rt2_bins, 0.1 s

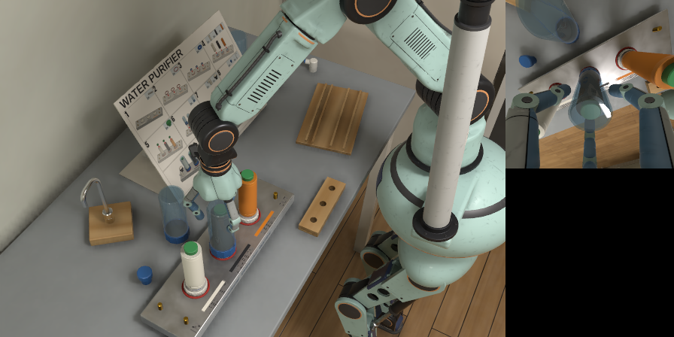R 316 390 165, 0 0 -100, -84 -54 0, 65, tips 0 -41 146, 35 20 146, -35 20 147. Base. Camera -135 1033 1189, 33 -57 -75, -87 -50 0

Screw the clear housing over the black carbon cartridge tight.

0 128 128 128 128 128 128 152 128 133 128 124 126 128 132 126 128 128 128 128
